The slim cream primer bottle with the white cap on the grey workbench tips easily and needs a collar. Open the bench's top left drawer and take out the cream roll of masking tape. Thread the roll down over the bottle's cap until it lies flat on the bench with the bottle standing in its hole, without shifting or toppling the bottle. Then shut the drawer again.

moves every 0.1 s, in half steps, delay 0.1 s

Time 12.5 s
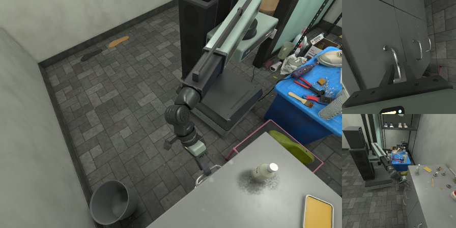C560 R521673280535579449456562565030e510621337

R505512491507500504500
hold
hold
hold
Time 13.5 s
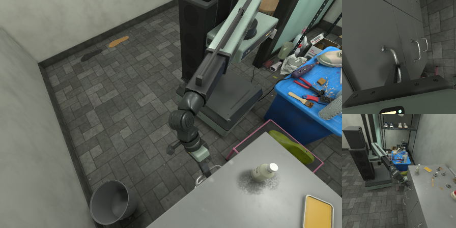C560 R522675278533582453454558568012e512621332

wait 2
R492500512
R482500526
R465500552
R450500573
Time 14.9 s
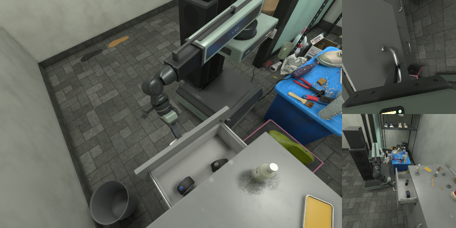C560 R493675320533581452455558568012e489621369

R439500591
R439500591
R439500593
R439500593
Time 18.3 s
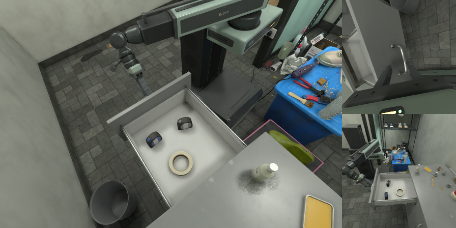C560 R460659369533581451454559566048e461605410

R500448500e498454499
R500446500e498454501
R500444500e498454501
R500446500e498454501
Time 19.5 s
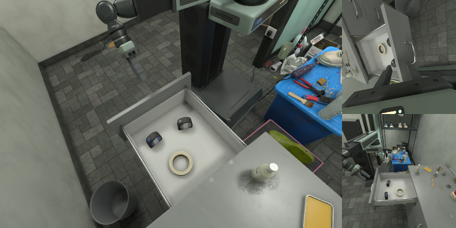C560 R460633368532582453453557567048e461578410

hold
hold
R501500498
R505500489499500504500
R511504476497500510500
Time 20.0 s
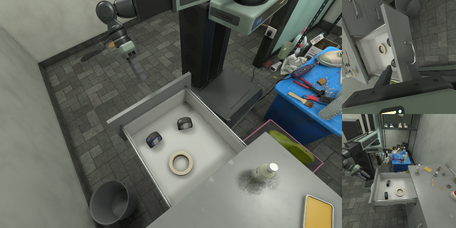C560 R461634368532582452453557567048e462579409

R519508453497500518500
R525510432497502526500
R532508416495502534500
R534504408494502538500
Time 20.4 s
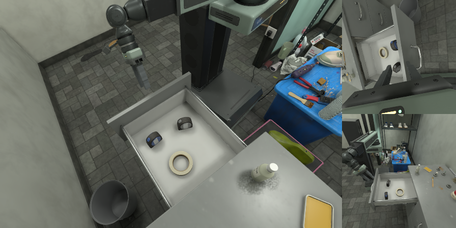C560 R466636355517585450444550566048e476579400

R535500404494500538500
R535494404494500538500
R535488404493502540500
R535484404493502540500
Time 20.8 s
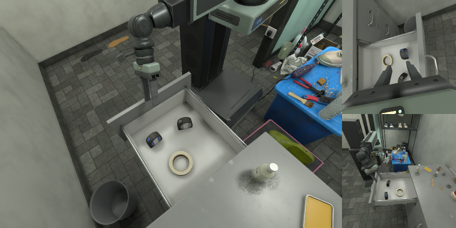C560 R473635335493584447432535565048e497579386

R535480404495502540500
R535474404495502538500
R537470405495500538500
R536466408495500538500
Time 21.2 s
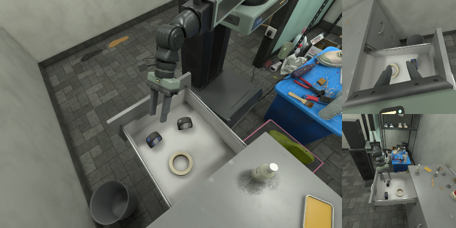C560 R480631315470578445425517564048e516579371

R533464414497502534500
R529466425496502530500
R521472446496500522500
R514480466498500514500
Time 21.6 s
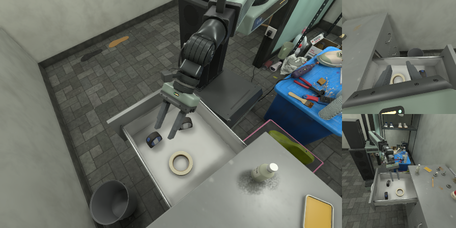C560 R487624299453568444424502565048e530579359

R504490485
hold
hold
hold
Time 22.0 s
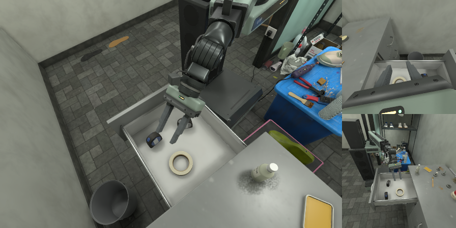C560 R487623297451567443424500565048e531579357

hold
R500504500
R500514500500500500500e499514502
R500526500e501528502
R500538500e501540502
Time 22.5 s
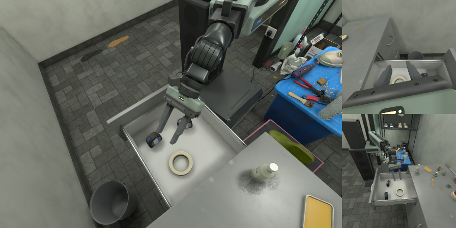C560 R487626297451567443424500565048e531581357

R500544500e500542500
R500554500e497546497
R500558500e495546496
R500556500e497546497
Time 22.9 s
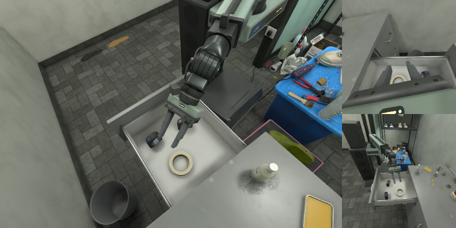C560 R487636297452568444424500565048e531591357

R502554501e498546499
R502552501e498546499
R500550500e500546500
R500550500e498546499
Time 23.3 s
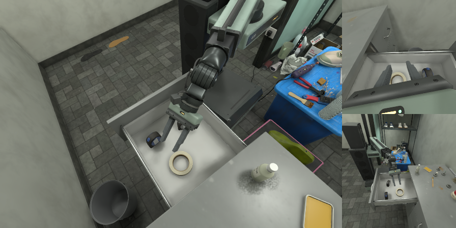C560 R487645297452568444424500565048e531598357

R500554500e498546499
R500554500e498546499
R500552500e498546499
R500552500e498546499
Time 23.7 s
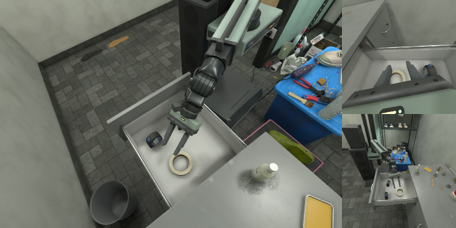C560 R487657297452568444424500565048e531611357

R500550500e500546500
R500550500e500546500
R500552500e498546499
R500552500e498546499
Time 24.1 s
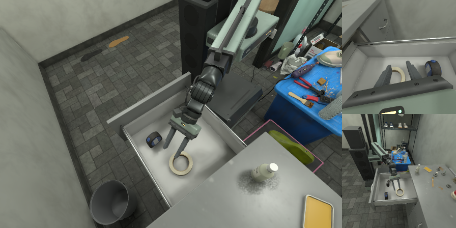C560 R487665297452568444424500565048e531618357

R500552500e498546499
R500548500e499546502
R500542500e503546505
R500532500e503540505
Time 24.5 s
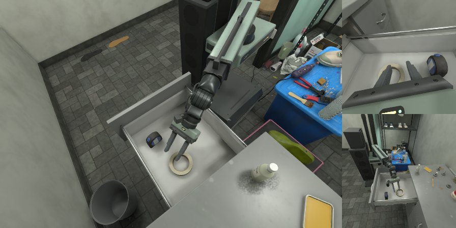C560 R487676297452567444424500565048e531631357

R500520500e501524502
R500508500
hold
hold
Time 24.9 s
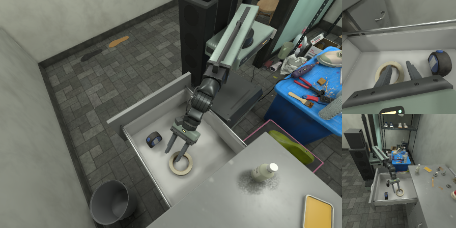C560 R487679298451567443424500565048e531634357

R500504500502500499500
R500510500505500495500
R500520500508500492500
R502528501513500489500
R502532501514500487500
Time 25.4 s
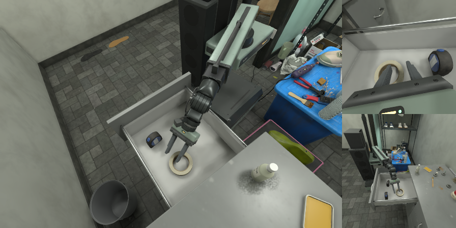C560 R487681298454571447424500565048e529634355

R502532501514500487500
R500524500511500489500
R500514500508500494500
hold
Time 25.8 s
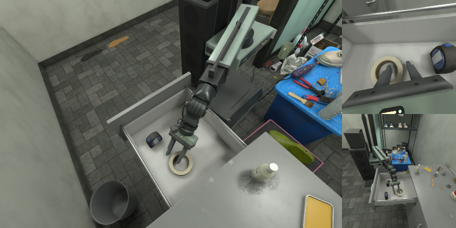C560 R487687298460579453424500565048e526634351

R502504501
hold
R500500500501500498460
R500498500501500498460
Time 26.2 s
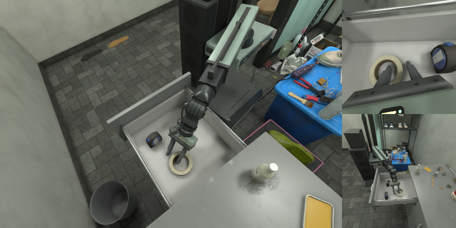C560 R487688298461580454424500565048e526634350

R500498500500500500460
R500500500
R500500500500500500467
hold
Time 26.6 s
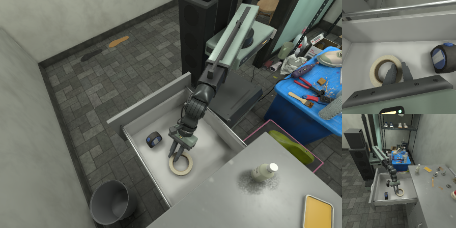C560 R487687298461580454424500565019e525634350

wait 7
R500494500
R500486500e499486502
R500476500e499476502
R500468500e499468502
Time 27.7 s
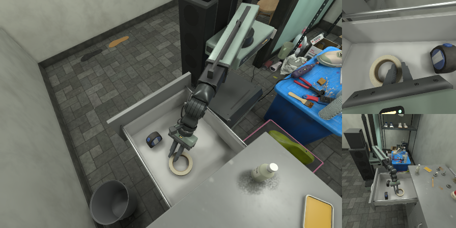C560 R487686298461580454424500565019e525633350

R500460500e499462502
R500452500e501458502
R500446500e503454505
R500440500e506454508
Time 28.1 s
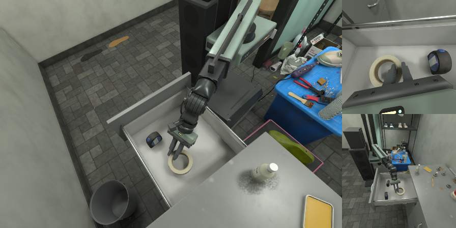C560 R487679298461580454424500565019e525625350

R500440500e506454508
R500446500e503454503
R500446500e501454502
R500448500e501454502
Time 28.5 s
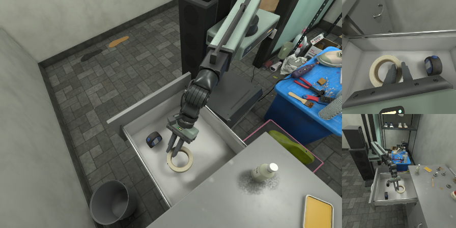C560 R487666298460579453424500565019e526612351

R502444501e501454504
R500444500e501454502
R500446500e501454502
R500446500e499454502
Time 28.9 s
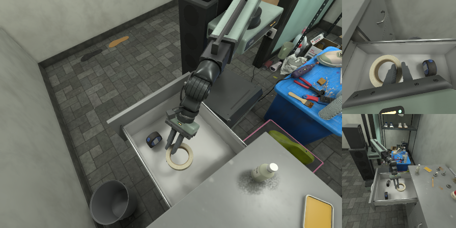C560 R487658298460579453424500565019e526605351

R500446500e501454502
R500448500e500454500
R500448500e500454500
R500446500e501454502
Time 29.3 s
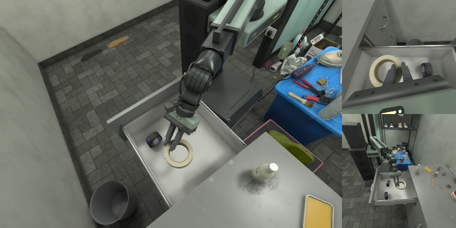C560 R487646298460579453424500565019e526592351

R500446500e501454502
R500446500e501454502
R500446500e501454502
R500446500e501454502
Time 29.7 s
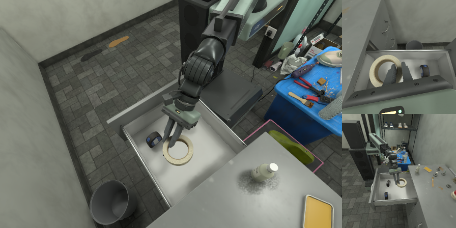C560 R487638298460579453424500565019e526585351

R500446500e501454502
R502448501e501454502
R502446501e501454502
R500446500e501454502
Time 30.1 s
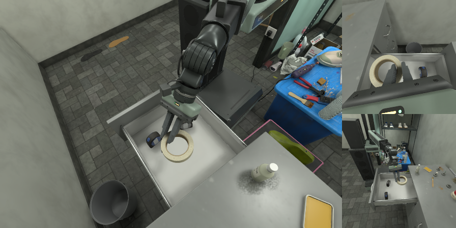C560 R487626298460579453424500565019e526572351

R500446500e501454502
R500446500e501454502
R500446500e501454502
R500446500e501454502
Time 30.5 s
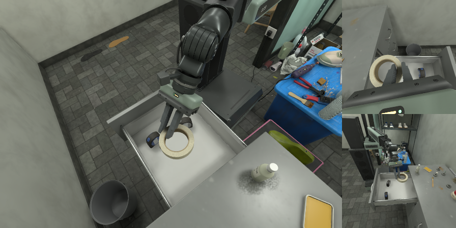C560 R487616298460579453424500565019e526562351

R500448500e500454500
R500456500e497454497
R500464500e495460495
R500474500e499472498
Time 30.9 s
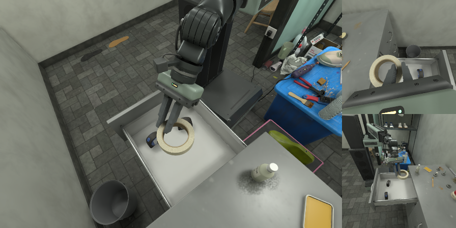C560 R487607298461580454424500565019e525553350

R500484500e500486500
hold
hold
hold
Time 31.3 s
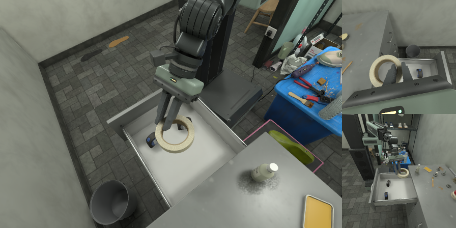C560 R487604298461580454424500565019e525551350

R512500493500494500500
R527500485500488500500
R552500469500478500500
R574500458500468500500
R589500448500462500500
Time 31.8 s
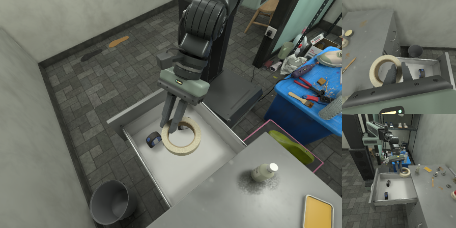C560 R495604293466580451417500556019e530551348

R599500445499458498500
R601500443499456498500
R603500444498456499500
R603500444500456500500
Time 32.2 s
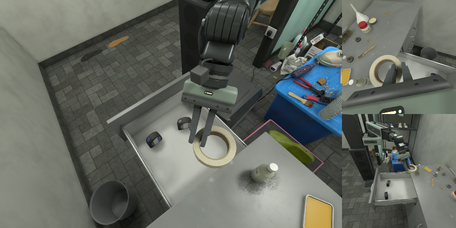C560 R516605282483580443404500529019e538551342

R601498445501456498500
R596498448499460498500
R585498455498464499500
R563498468498472499500
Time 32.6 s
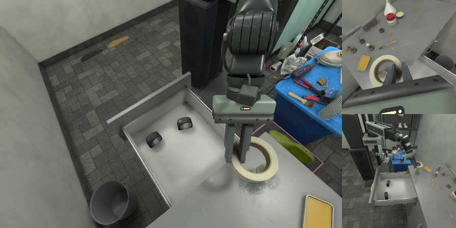C560 R534605272498580440400500502019e543551335

R539498480499482498500
R517498490
hold
hold
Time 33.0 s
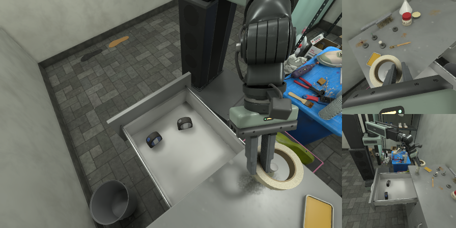C560 R544604267507580440401500488019e546551331

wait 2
R500500500
R500506500e500508500
R500520500e500520500
R500534500e500536500
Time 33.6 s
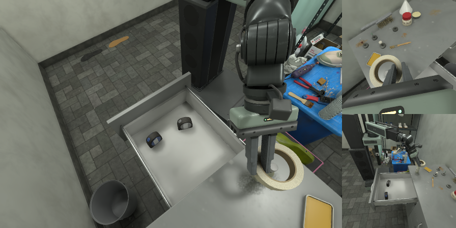C560 R543606267507580440401500488019e546552331

R500546500e501542498
R500556500e500546494
R500560500e500546492
R500556500e500546494
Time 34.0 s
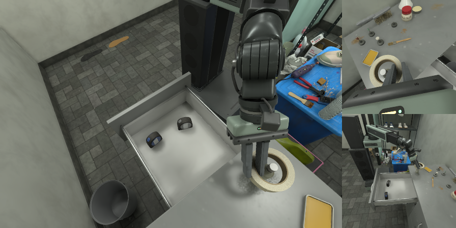C560 R543616267507581442401500488019e546562330

R500552500e500546500
R500550500e500546500
R500552500e500546500
R499552502e500546500
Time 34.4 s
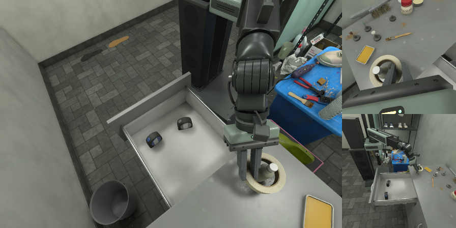C560 R543626267507581441401500489019e546572330

R499552502e500546500
R500550500e500546500
R500544500e501546504
R502532501e500538506
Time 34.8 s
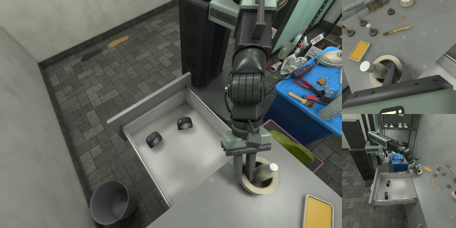C560 R543636267507580441401500489019e546582330

R502516501e501520504
R500504500
hold
hold
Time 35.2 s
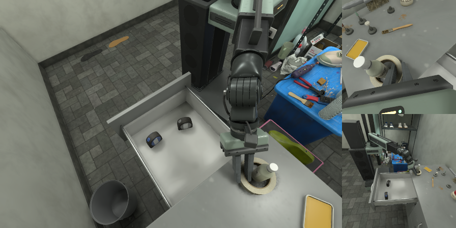C560 R544638267507579440401500489019e546585331

R499504498502500501510
R499504498502500501509
hold
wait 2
R501500498
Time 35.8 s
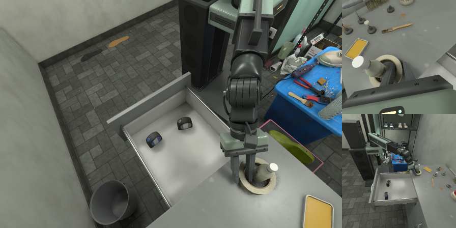C560 R543638267507580440401500489028e546585331

hold
R499494502496500499500
R499488504492500500500
R496474507484500498500
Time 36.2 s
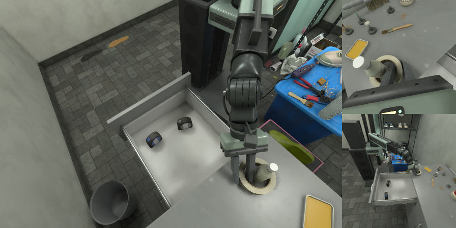C560 R543637267507579439401500488028e546585331

R497462510476500497500
R495458519476500497500
R496464530478498498500
R490476549486498498500
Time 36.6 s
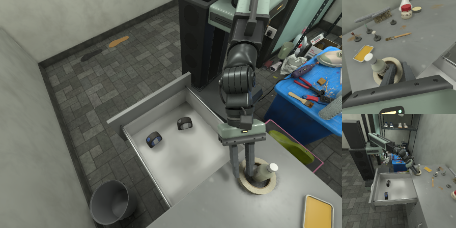C560 R542630271509567426401500488028e544585344

R487488567
R488496563
R491500545
R496502522
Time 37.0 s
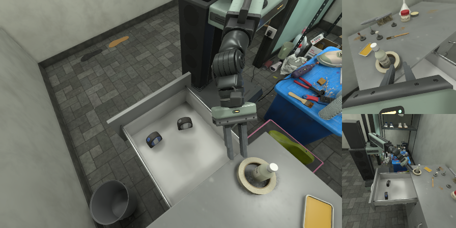C560 R540628283509565424401500488028e543585357

R498500508
hold
hold
R490502506
R478502512502498501500
